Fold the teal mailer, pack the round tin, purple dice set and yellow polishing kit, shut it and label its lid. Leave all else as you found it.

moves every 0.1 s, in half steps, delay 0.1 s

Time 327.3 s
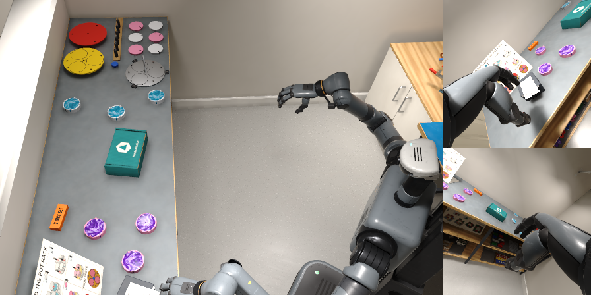C552 R588797541469595506406469516062t517507624i527586625m506586624r484586621e690821545 L489826359490599503596511472072t517498623i528409625m506409624r483409621e592823326

Lt500513499i501487499m500487500r504547467
Lt500512498i501493499m500487500r503539452
Li500495498r501518462
hold
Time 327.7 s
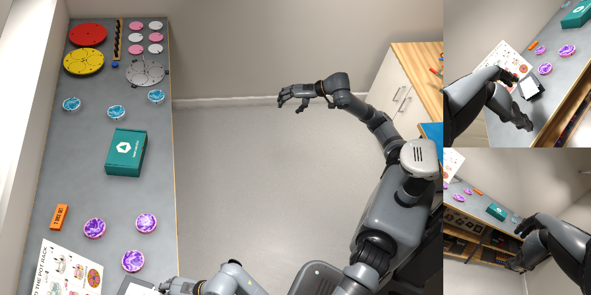C552 R588797541469595506406469516062t517507624i527586625m506586624r484586621e690821545 L489826359490599503596511472096t517510623i529397624m506396625r487457588e592823326

Lt500501500r500501493
Lr500500496
hold
L500500484489514504500t500494502i500504500m500506500
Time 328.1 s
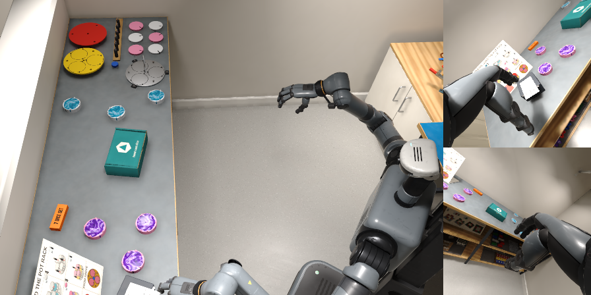C552 R588797541469595506406469516062t517507624i527586625m506586624r484586621e690821545 L489826359490599503596511472096t517513622i529397625m506393625r487460568e592823326

L499500454467536509500t500489502i499509500m500511500
L503500462454552514500t500487502i499510500m500511500
L511502507449558515500t500488500m500511499
L508512543449558515500t500490500i499507499m500511500
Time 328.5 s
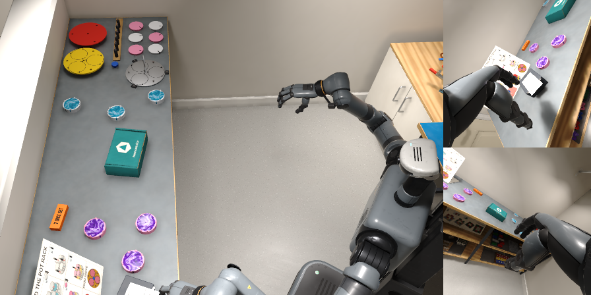C552 R587797541469595506406469516062t517507624i527586625m506586624r484586621e690821545 L489826353483598486586508449081t517503624i528407626m506403625r487460567e593820323

L494524552449556517500t500491499i499509499m500512500
L479538538451556515500t500489499i499510499m500512500
L469548519451558515500t500489500i499512500m500512500
L474550506451558515500t500489500i499507500m500510500
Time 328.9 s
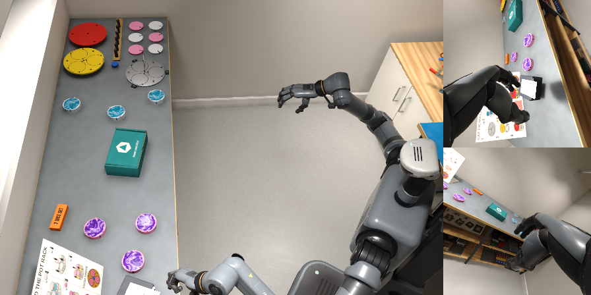C552 R588798542469595506406469516062t517507624i527586625m506586624r484586621e690821545 L487831361461584463556490418056t517490623i527418624m506417625r487460567e593817322

L487542501451556515500t500497500i500505500m500505500
L498536500449556517500t500498500i500504500m500503500
L502534500449558517500t500498500
L502536500449558515500t500498500i500501500m500502500r500500499e516478483
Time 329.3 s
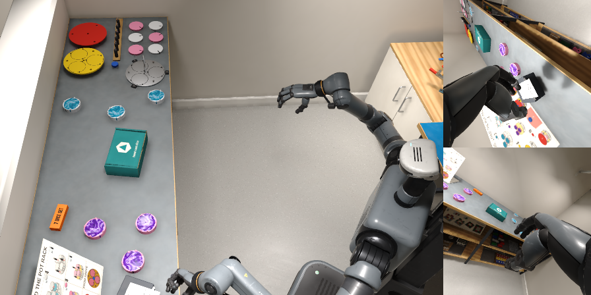C552 R587797541469595506406469516062t517507624i527586625m506586624r484586621e690821545 L482840361434562458520461410040t517482623i526426624m506426625r487460567e594814321

L500536500449556517500t501491499i500504500m500505499r500500497e514474485
L498536500451554515500t500499500i500501500m500501500r500500499e511476488
L497534497456552514500i500499500m500499500r500500501e508482492
Re494504499 L493534496460548513500t499502500i500498500
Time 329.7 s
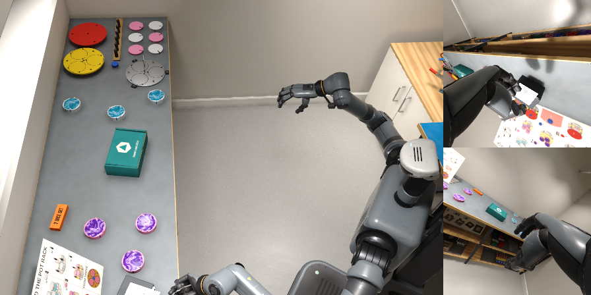C552 R587797541469595506406469516062t517507624i527586625m506586624r484586621e690821545 L482848362411537474489427433031t517477623i526429625m506430624r487460566e598808317

L490536498460544511500
L488534499462540512500
L488534499464540512500
L488534497464540512500
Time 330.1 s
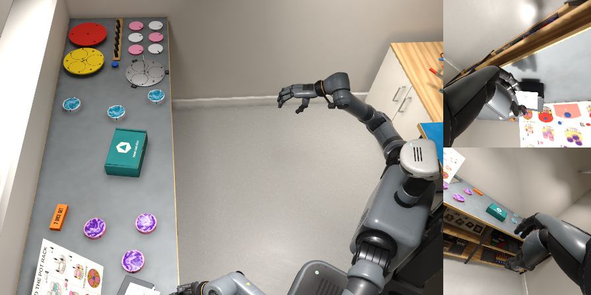C552 R588797541469595506406469516062t517507624i527586625m506586624r484586621e690822544 L480854362404526494479412458034t517478623i526428625m506428624r487460567e597806317

L488534497464540512500
L488534497465540510500
L488534497465540510500
L490524498471532509500
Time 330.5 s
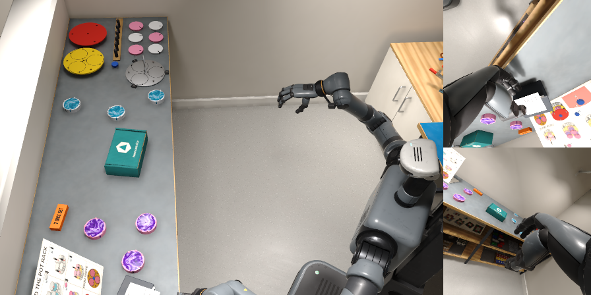C552 R588797541469595506406469516062t517507624i527586625m506586624r484586621e690822544 L477862362404519521480402494034t517478623i526428625m506428624r487460567e595805318

L496512499
hold
hold
hold
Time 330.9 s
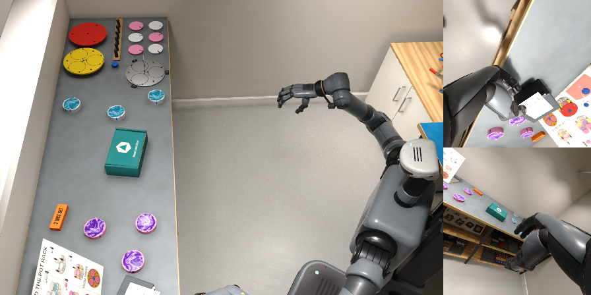C552 R587797541469595506406469516062t517507624i527586625m506586624r484586621e690822544 L476865362406518529483402505034t517478623i526428625m506428624r487460567e594805318

hold
L485502501t500498500i500502500m500503500
L471506501t500492500i499508500m500508500
L464506504t500499500i500501500m500501500
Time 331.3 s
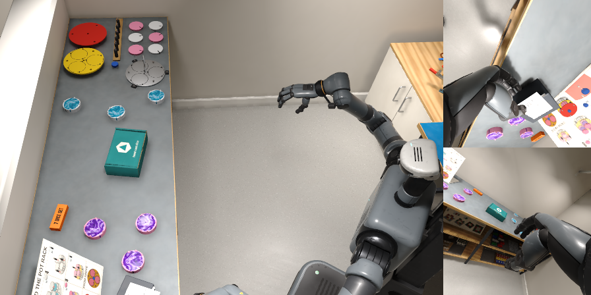C552 R588797541469595506406469516062t517507624i527586625m506586624r484586621e690822544 L474865363406518529483402505032t517477623i526429625m506430624r487460567e594806319

L468506505500498500500t501495499i500502499m500502499r500500499
L474502504t500498500i500504500m500504500r500499500
L481498504i500504500m500504500r500499500
L483496504t500498501i500503501m500504501r500500501
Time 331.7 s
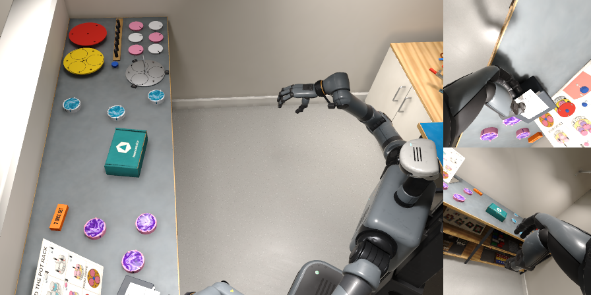C552 R587797541469595506406469516062t517507624i527586625m506586624r484586621e690822544 L467866363406518528483402505022t517472623i525434624m506435624r487459567e589811323

L485498505t500497500i500503500m500503500r500501500
L491500504t500497500i500503500
Lm500502499r500500499
L500500500t500494499i500503499m500503499r500500498
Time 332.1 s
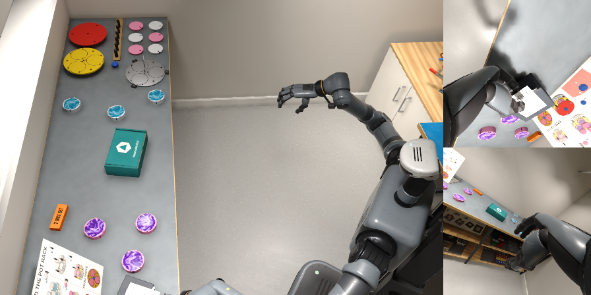C552 R587797541469595506406469516062t517507624i527586625m506586624r484586621e690822544 L464866364406518528483402505015t517469623i525437625m506438624r487460567e587813325

Lt500501500i500501500m500500501r500499500
Lt500498500i500502500m500501500
Lt500501501i500499501m500499501r500500501
Lt500498501i500499500m500499500
